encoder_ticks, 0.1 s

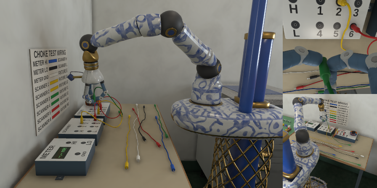R joints -46 56 -59 78 38 72 102, 585 83 973, -5 -17 -98, -42 -89 17, 6, tips 0 -20 132, 6 1 129, -6 4 130. Torso joints 568. Base. Camera 413 1010 1210, -3 -98 -21, -100 3 3
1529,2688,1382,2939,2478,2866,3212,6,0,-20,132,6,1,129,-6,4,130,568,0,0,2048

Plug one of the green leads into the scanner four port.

1554,2761,1403,2905,2496,2834,3223,0,0,-13,129,-3,-2,122,3,-1,123,568,0,0,2048
